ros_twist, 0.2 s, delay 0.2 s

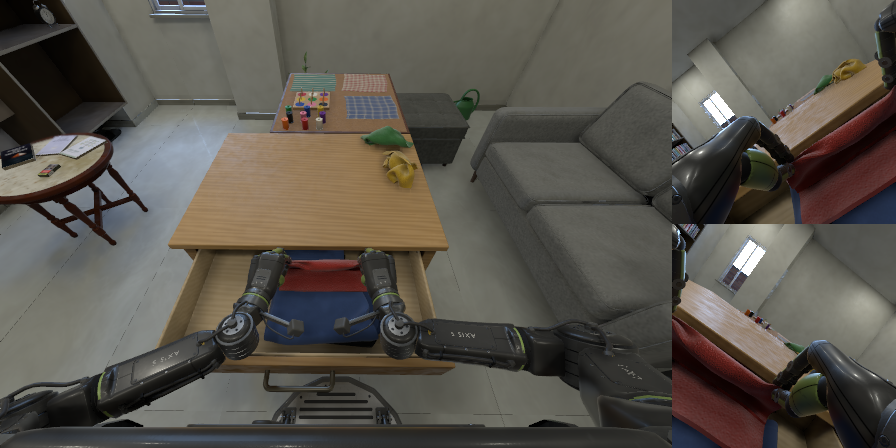R 436 -71 771, 65 11 -76, 75 8 65, 1, tips 17 36 124, 22 52 126, 5 52 127, -12 47 122, -27 49 109. L 432 131 771, 63 -12 -77, -76 11 -64, 1, tips 15 -39 124, 21 -54 126, 5 -56 127, -13 -47 121, -28 -49 109. Base. Head 0 50. Camera 98 0 1334, 64 0 -77, 0 -100 0

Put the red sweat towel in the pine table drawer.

right_twist: {linear: {x: -0.041, y: 0.001, z: -0.005}, angular: {x: 0.01, y: -0.07, z: 0.01}}
right_gripper: {position: 0.000}
right_thumb: {thumb_x: 0.000, thumb_y: 0.000, thumb_z: 0.000}
right_index: {index_x: 0.000, index_y: 0.000, index_z: 0.000}
right_middle: {middle_x: 0.000, middle_y: 0.000, middle_z: 0.000}
right_ring: {ring_x: 0.000, ring_y: 0.000, ring_z: 0.000}
right_little: {little_x: 0.000, little_y: 0.000, little_z: 0.000}
left_twist: {linear: {x: -0.046, y: 0.001, z: -0.005}, angular: {x: 0.00, y: -0.07, z: 0.00}}
left_gripper: {position: 0.000}
left_thumb: {thumb_x: 0.000, thumb_y: 0.000, thumb_z: 0.000}
left_index: {index_x: 0.000, index_y: 0.000, index_z: 0.000}
left_middle: {middle_x: 0.000, middle_y: 0.000, middle_z: 0.000}
left_ring: {ring_x: 0.000, ring_y: 0.000, ring_z: 0.000}
left_little: {little_x: 0.000, little_y: 0.000, little_z: 0.000}
cmd_vel: {linear: {x: 0.000, y: 0.000}, angular: {z: 0.00}}
head: {pan: 0.00, tilt: 0.00}
